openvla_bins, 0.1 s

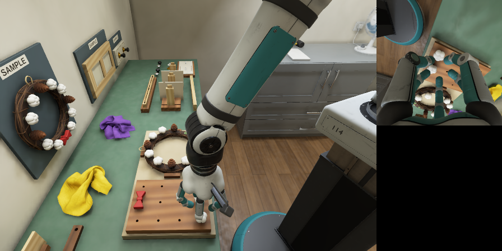R 36 208 546, 1 78 63, -88 -28 37, 42, tips 0 -29 147, 27 -9 147, 17 23 147, -17 24 146, -28 -9 146. Base. Camera 649, -1 -78 -62

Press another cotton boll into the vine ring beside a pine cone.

128 137 135 128 128 128 68 128 128 128 128 128 128 128 128 128 128 128 128 128 128 128 128 128 128
